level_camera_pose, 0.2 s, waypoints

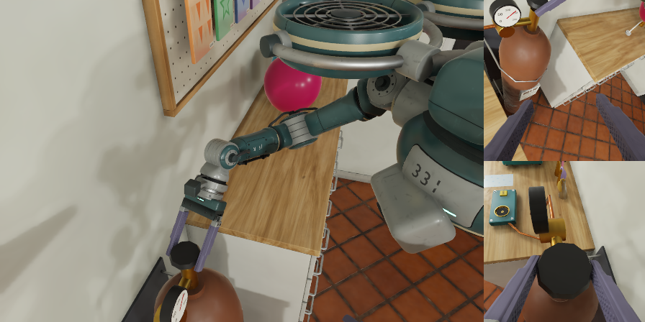R -129 589 404, -35 72 -60, -86 1 51, 63. L 111 475 177, -19 71 68, 65 -43 62, 80. Camera 1851, -1 63 77, 100 2 0
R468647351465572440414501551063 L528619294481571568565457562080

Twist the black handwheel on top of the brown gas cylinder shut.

R467647351454572448425500567053
